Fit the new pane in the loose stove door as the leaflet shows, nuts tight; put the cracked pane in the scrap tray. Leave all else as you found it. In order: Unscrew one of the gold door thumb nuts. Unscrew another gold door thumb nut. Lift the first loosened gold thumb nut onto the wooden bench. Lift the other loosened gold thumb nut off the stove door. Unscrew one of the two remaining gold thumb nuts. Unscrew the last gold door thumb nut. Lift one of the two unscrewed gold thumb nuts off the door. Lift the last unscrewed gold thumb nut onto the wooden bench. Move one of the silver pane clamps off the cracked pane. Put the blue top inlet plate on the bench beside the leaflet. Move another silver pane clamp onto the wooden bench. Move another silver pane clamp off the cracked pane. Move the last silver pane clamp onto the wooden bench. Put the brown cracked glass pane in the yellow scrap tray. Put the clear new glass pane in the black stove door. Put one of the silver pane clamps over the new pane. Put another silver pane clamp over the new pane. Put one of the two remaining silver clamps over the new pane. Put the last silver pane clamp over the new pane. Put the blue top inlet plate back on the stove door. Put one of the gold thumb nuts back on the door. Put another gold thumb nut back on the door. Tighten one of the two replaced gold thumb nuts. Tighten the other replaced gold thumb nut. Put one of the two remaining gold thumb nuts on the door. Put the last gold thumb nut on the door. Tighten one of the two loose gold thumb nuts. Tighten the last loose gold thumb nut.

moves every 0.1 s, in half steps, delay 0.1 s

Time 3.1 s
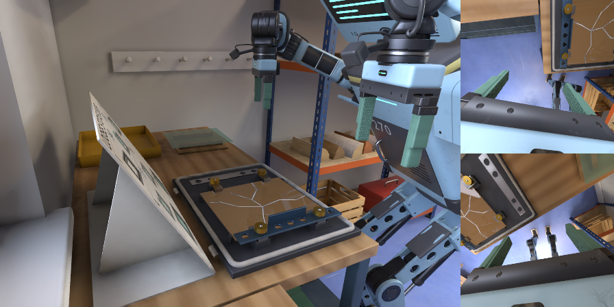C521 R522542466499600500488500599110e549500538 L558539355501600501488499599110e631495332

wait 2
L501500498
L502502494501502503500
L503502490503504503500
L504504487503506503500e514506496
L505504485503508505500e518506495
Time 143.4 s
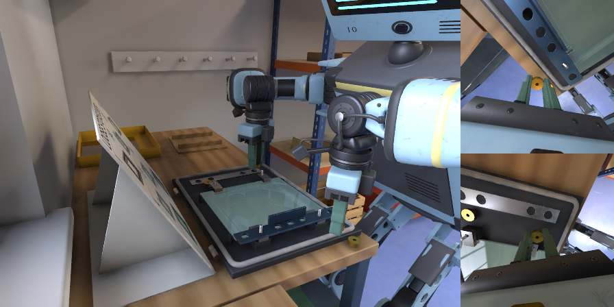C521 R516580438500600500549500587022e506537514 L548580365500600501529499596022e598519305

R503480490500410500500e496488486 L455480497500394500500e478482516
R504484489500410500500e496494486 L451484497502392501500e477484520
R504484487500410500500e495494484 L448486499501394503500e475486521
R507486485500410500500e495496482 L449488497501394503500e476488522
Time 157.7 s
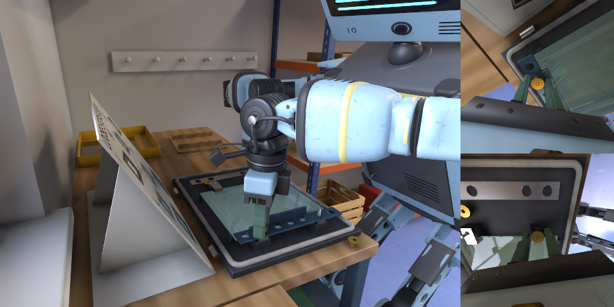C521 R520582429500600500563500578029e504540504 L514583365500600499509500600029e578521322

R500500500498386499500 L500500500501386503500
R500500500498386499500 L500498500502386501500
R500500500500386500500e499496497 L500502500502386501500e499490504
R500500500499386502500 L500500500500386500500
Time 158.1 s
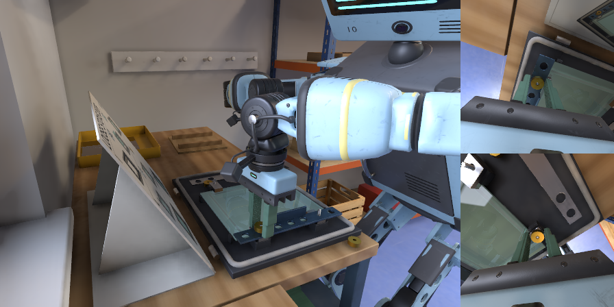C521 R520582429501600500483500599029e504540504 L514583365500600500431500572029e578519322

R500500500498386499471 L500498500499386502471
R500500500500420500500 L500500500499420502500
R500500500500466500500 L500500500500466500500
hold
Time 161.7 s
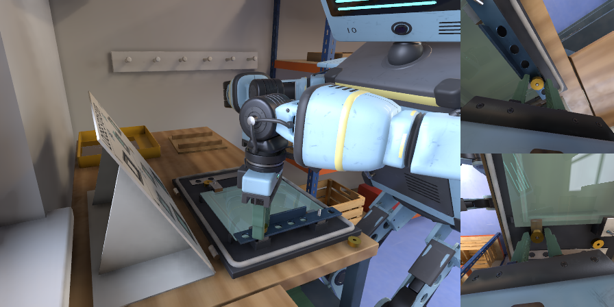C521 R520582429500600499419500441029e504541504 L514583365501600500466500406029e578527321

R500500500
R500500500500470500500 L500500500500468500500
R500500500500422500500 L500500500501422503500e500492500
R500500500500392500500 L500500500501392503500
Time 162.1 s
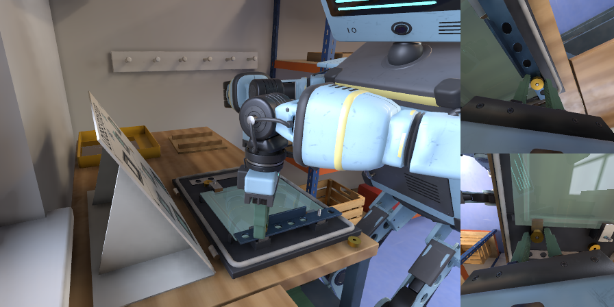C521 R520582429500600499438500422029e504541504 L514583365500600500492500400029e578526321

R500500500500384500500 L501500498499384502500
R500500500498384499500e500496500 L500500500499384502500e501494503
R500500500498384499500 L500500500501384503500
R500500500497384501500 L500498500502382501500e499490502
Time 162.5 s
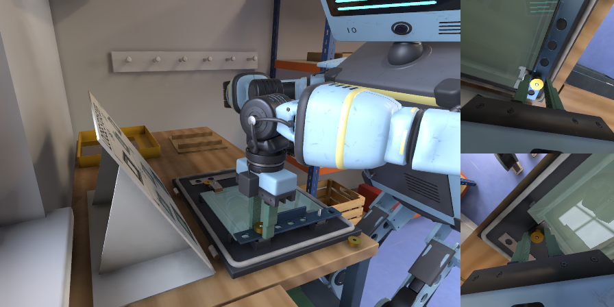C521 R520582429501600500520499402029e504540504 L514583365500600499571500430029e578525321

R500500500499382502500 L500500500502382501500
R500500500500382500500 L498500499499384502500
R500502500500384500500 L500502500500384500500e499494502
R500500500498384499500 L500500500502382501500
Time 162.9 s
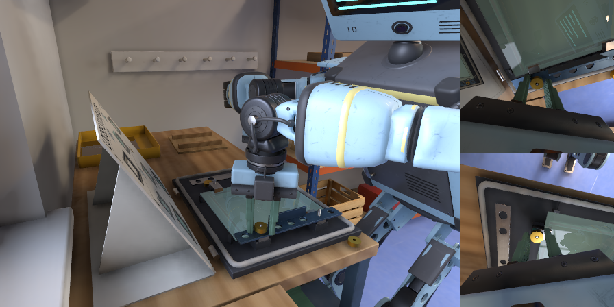C521 R520582429500600500588500452029e504541504 L514583365500600500600500510029e578524321

R500498500498382499500e499494502 L500498500501382503500
R500500500498382499500 L500500500499384502500e499492502
R500500500499384502500 L500500500500384500500
R499500502499384502500 L500500500502384501500e499492502
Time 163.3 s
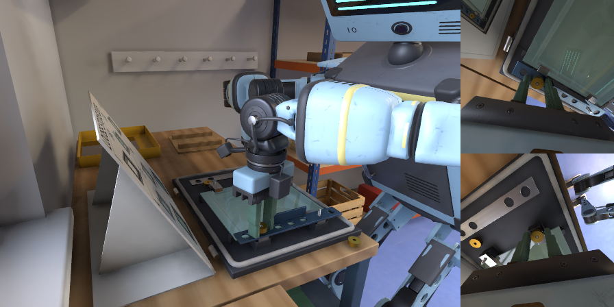C521 R520582429500600500593500537029e504540504 L514583365500600499556500583029e578523321

R500500500498384499500 L500500500501382503500
R500500500498384499500 L500500500499382502500e502490501
R500502500500382500500 L500502500500384500500
R500500500500382500500e499496496 L500500500502384501500e501488503
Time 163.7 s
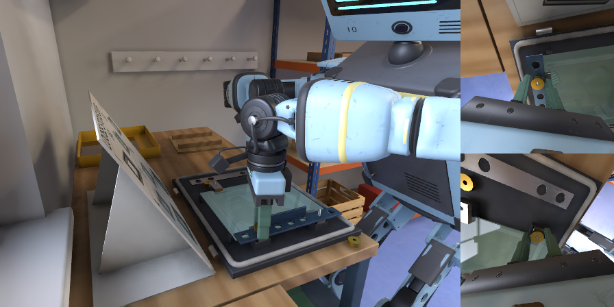C521 R520582429500600499531500595029e504541504 L514583365501600499473501596029e578521322

R500500500500384500500 L500498500501384503500
R500500500500384500500 L500498500501382503500
R500500500498382499500 L500500500499382502500e499490504
R498500499498382499500e500496500 L500500500500384500500
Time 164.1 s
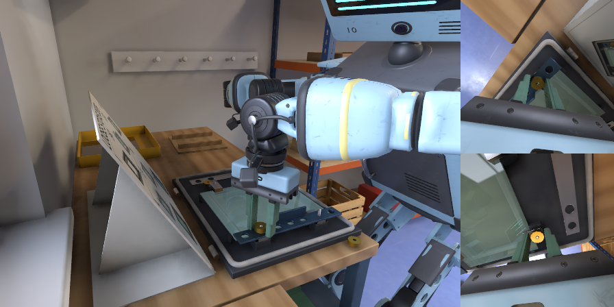C521 R520582429501600499438501578029e504541504 L514583364500600499405501530029e578519322

R500500500499384502500 L499500502501384503500
R500500500499384502500 L500500500501382503500e502490501
R500500500500384500471 L501500498501384503471
R500500500500414500500 L500500500500414500500
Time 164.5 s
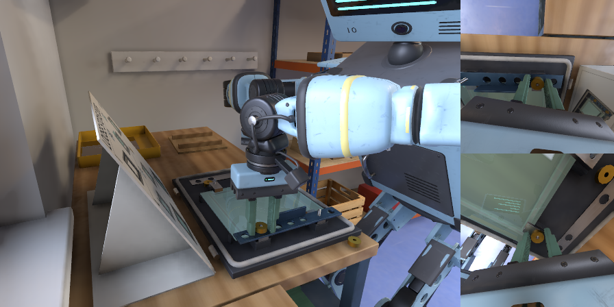C521 R520582429500600500400500506023e504540504 L514583365500600500414500449022e578516322

R500500500500460500500 L500502500500460500500
hold
hold
hold
R500500500500550500500 L500502500500550500500e500500500
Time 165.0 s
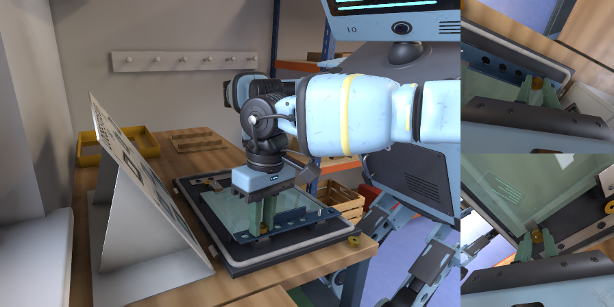C521 R520582429500600500400500496022e504540504 L514583365500600500419500441022e578516323

R500500500500598500500e500496500 L500502500500600500500
R500500500500618500500 L500502500499618497500
R500500500500618500500 L500502500499620497500
R500500500501618498500 L500502500499620497500e501512498
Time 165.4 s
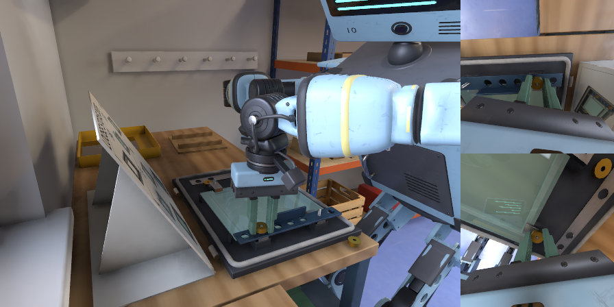C521 R520582429500600499421500561022e504540504 L514583364500600499400500506022e578518322

R500500500503620499500 L502502501499620497500
R500500500503620499500e499498502 L502502501499618497500e498506499
R500500500500618500500 L502502501499618497500
R500500500500618500500 L502502501499620497500
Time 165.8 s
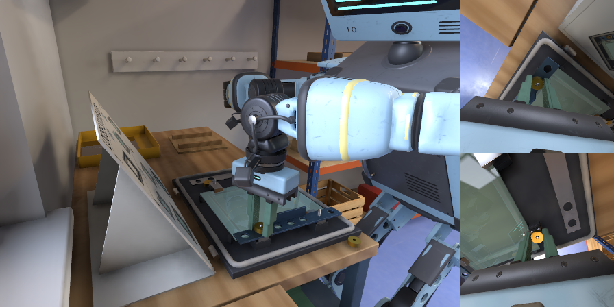C521 R520582429500600500497500600022e504540505 L514583365499600500441499581022e578520321

R501500498502620501500e499498497 L502502501497620497500e497508501
R501500498502620501500 L503502499497618497500
R501500498501618498500 L503502499497618497500e497506501
R501500498501618498500 L503502499497620497500
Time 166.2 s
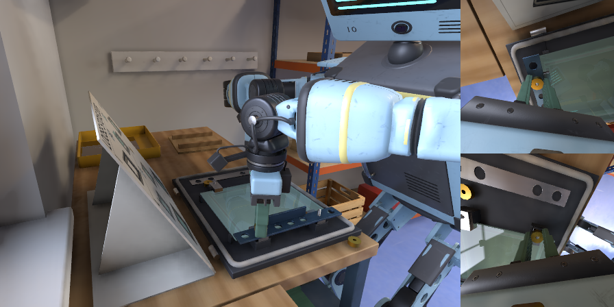C521 R520582429500600499583500556022e504540505 L514583365499600501537500593022e578522321

R501500498501620498500e500498500 L503502499497620497500e497504501
R501500498503620499500 L503502499497618497500
R501500498503618499500 L503502499497618497500
R501500498501618498500 L503502499499620497500e500502500
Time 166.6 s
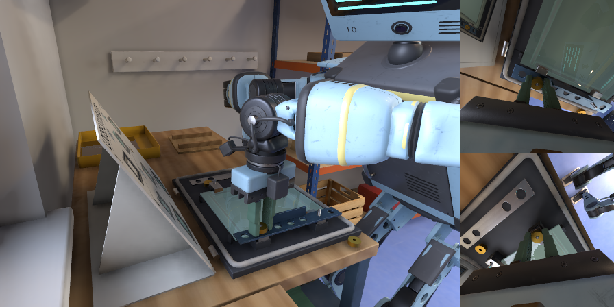C521 R520582429500600500598500482022e504541504 L514583365500600500592500540022e578524321

R499500497500620500500 L501502498499620497500
R499500497500620500500e499498502 L501502498499618497500
R499500497500620500500 L501502498499618497500
R499500497501620498500 L501502498499620497500e500502500
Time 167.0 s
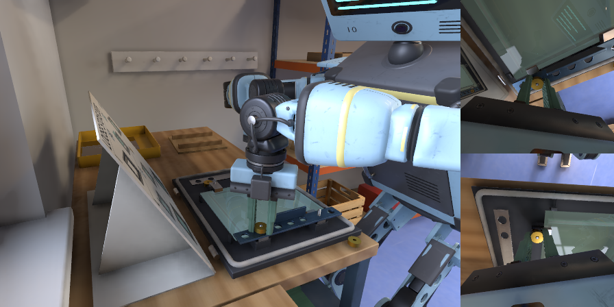C521 R520582429500600499548499412022e504541504 L514583365500600500589500455022e578525321

R499500497503620499500 L501502498499620497500
R498500499502622501500 L501502498498622499500
R500500500500616500500e499496502 L501502498498616499500e501504503
R501500498500574500500 L500502500500574500500
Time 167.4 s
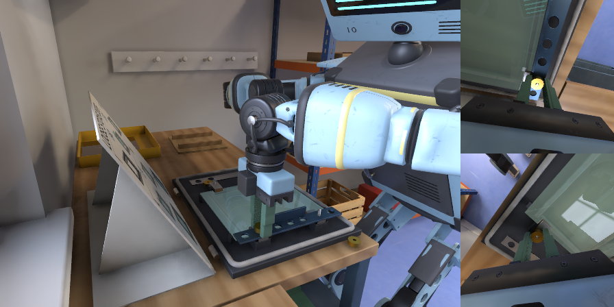C521 R520582429500600500464500407024e504541504 L514583365500600500523500403024e578526321

R501500498500528500500 L500502500501528498500
hold
L500500500500502500500
R498500499500500500500
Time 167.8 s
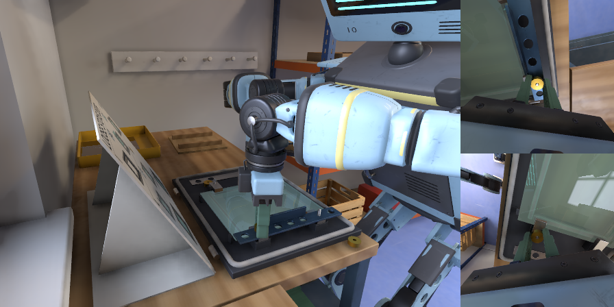C521 R520582429500600500444500417023e504541504 L514583365500600500501500400023e578526321

R498500499500506500500 L500502500500508500500
R498500499500538500500 L500502500498540499500
R500500500500566500500 L500502500498566499500
R501500498500552500500 L500502500500550500500
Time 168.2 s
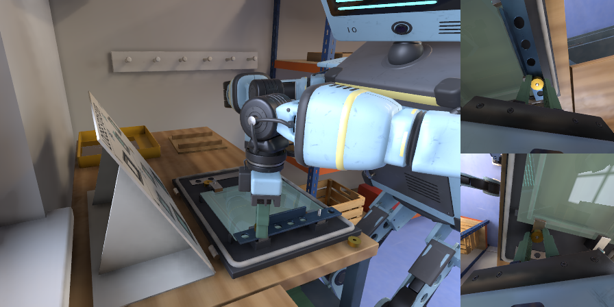C521 R520582429500600500430500428022e504541504 L514583365500600499481499402022e578527321

L500500500500522500500
hold
hold
R498500499500504500510 L500500500500504500510
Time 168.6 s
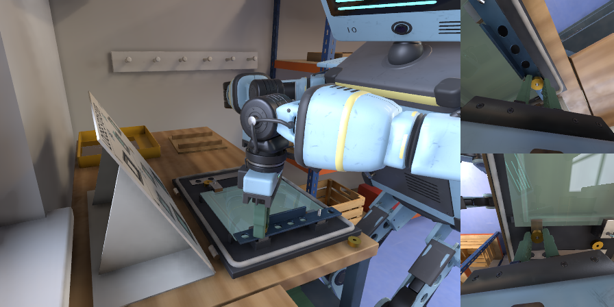C521 R520582429500600500420500440023e504541504 L514583365500600500468500405022e578527321

R498500499500504500507 L500500500500504500508
hold
hold
R502496501500498500500 L500496500500498500500
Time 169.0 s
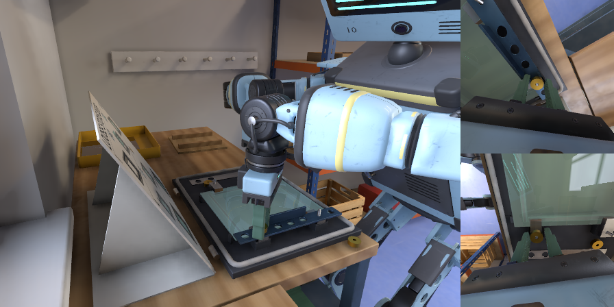C521 R520582429500600500419500441030e504541504 L514583365500600500466500406030e578527321

R500478500500480500500 L502478501500486500500e499484502
R497460501500458500500 L506460502500470500500e504472499
R485460500500432500500 L526464504500448500500e517474486
R472470496500410500500 L549478505500432500500e527484475
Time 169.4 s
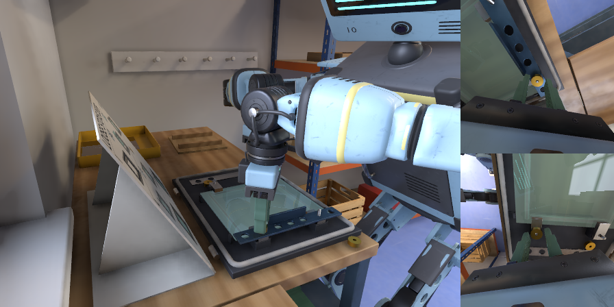C521 R518576429500600500440500420030e504538504 L516577365500600500488500401030e579523320

R463484493500402500500 L565488506500422500500e533490468
R452494492500402500500 L569494507502418501500e537488468
R445500494500402500500 L571500507502418501500e537490468
R444500491497402501500 L571500507500418500500e536490471
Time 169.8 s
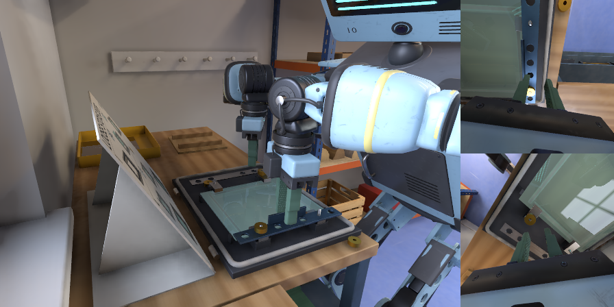C521 R510574428501600500500500400030e504537503 L529576366500600500539500408030e587520313

R446502492497402501500 L573502508501418498500e535490473
R446500492500402500500 L575502509503418499500e537492474
R444500491499402502500 L573500508502418501500e536488478
R446502492499402502500 L571504507500418500500
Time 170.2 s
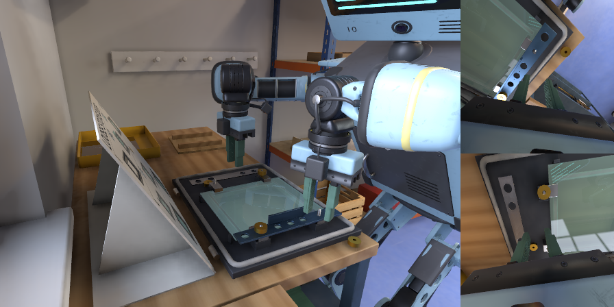C521 R498574426501600500567500426030e503537501 L545576368500600500585500447030e595518307

R446500492497402501500e498476493 L567506508500418500500
R450504493498402499500e498474493 L559516506501418498500
R454506494500402500500 L547522504503420499500
R468522494499402502500 L529534503502426501500
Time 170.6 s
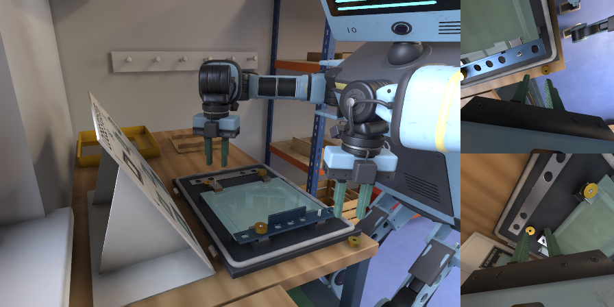C521 R487574424501600500599499490030e503533499 L558578369500600499600500505030e601518304

R482536497499408502500 L514544502500436500500e499516497
R492528500500440500500 L504532501500460500500e495508503
hold
hold
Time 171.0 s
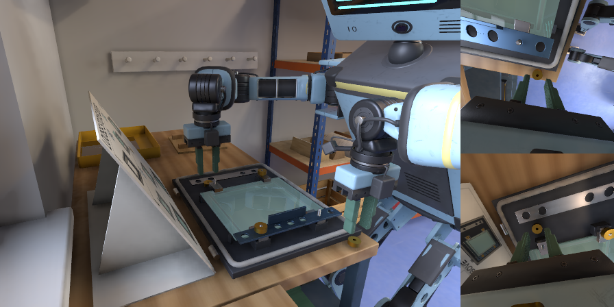C521 R483580424501600500591499542030e503536498 L561585369500600499590500543030e601520303

R502498501497500501500
R500500500
L500500500
hold
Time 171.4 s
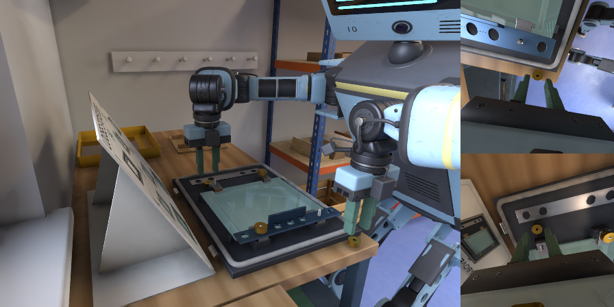C521 R484580424500600499591500542030e503536499 L561585369500600500591500542030e601520303

hold
R500520500503500499500 L500520500
R501542498 L502540501
R501546498502500501500 L502542501501500498500
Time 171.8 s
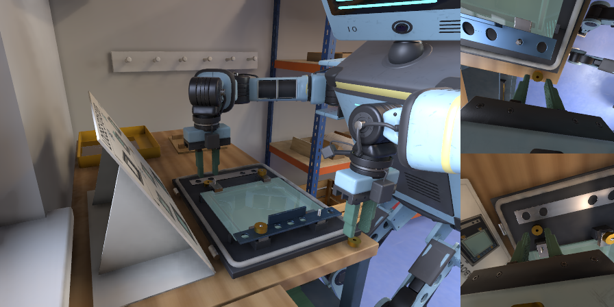C521 R484584423501600500591499542030e503538498 L561589369500600500591500542030e600523303

R500534500 L500532500
R500518500 L499518502
hold
L500500500
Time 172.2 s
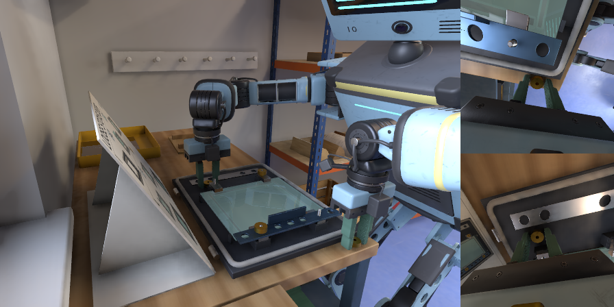C521 R483589423500600501591500542030e503540498 L561593369501600500591500542030e600525303

R500498500500500500470 L500500500500500500469
hold
R500500500
hold
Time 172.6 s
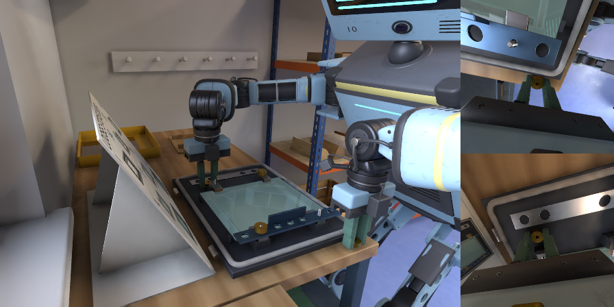C521 R483589423500600501591500542022e503540498 L561593369501600500591500542022e600525303

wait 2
R500484500500494500500 L500480500502490501500
R500470500500484500500 L500460500502474501500
R500466500500460500500e499490497 L500456500500442500500e506470500
R500472500501436498500e499484497 L500460500500410500500e503468503
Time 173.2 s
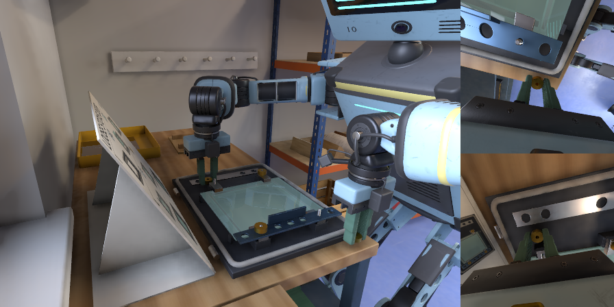C521 R483584423500600501586500550022e503538498 L561588369500600501584499555022e601522303

R501474496501422498500e499480496 L496464501500396500500e502472507
R502474492498416499500 L492466504500394500500e499476504
R503478490500412500500 L487470507500394500500e491480510
R504480489500412500500 L482474511500396500500e488474511
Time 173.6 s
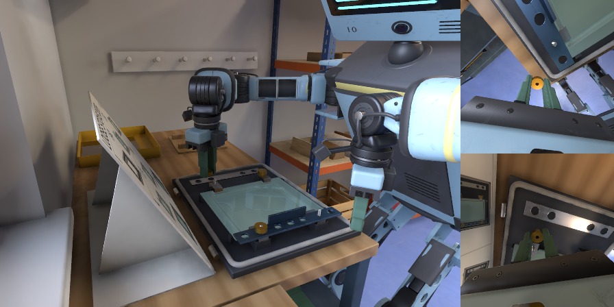C521 R484578422500600501536499593022e503534496 L560580370500600500512500599022e600516304

R506482487501414498500 L477478512500396500500e485474514
R507482485501414498500 L475480513502394501500e485476516
R507482483498412499500 L472482516502394501500e481474519
R508484481498412499500 L470482516500394500500
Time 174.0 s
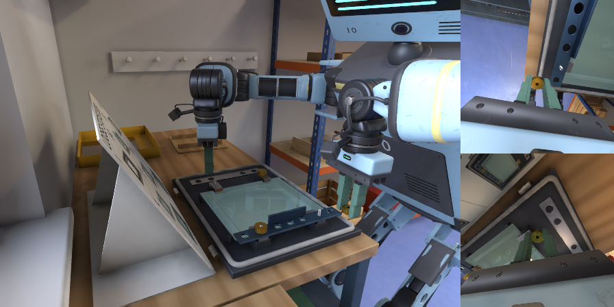C521 R485575419500600501479499598022e502532493 L555576373500600501446500584022e596510308

R508486481500412500500 L470482516500394500500
R507484479500412500500 L470482516499394502500
R508484480501412498500 L470482516501396503500e481472528
R507486483501420498500 L472484515501404503500e486470525
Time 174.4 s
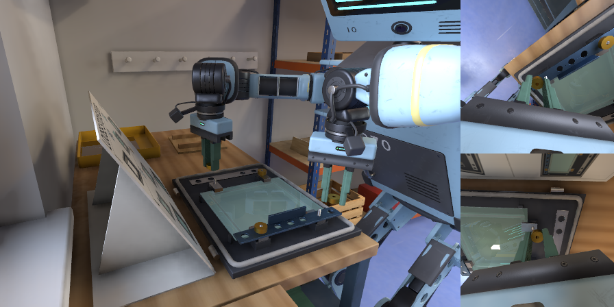C521 R487571415500600501419500558022e502531489 L548571377500600500401500511022e592505314

R504492489500450500500 L482490509500440500500
L495498503500478500500
R500500500 L500500500
R500500500498500499500
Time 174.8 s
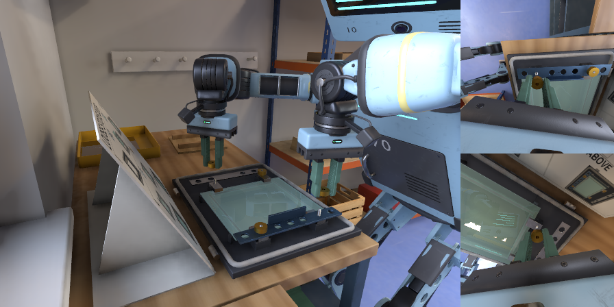C521 R488570413500600501408500539022e502530487 L546570378500600500401500484022e591503316

hold
R500500500500500500500
hold
hold
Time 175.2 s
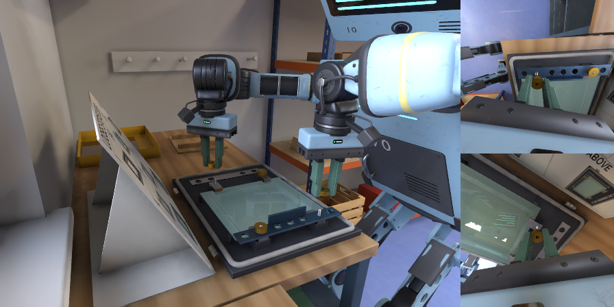C521 R488570413500600501408500538022e502530488 L546570378500600500401500484022e591503316

R505524506 L501522504500490500500
R508544509 L499544510498484499500
R505544506498500499500 L500544508498488499500
R502530501 L501532503
